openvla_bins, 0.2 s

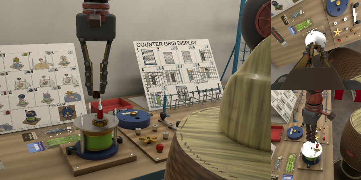R -100 -10 699, -4 96 28, 99 -1 15, 16. Camera 385, 2 -96 -28

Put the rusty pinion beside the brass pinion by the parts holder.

140 115 126 128 121 125 18
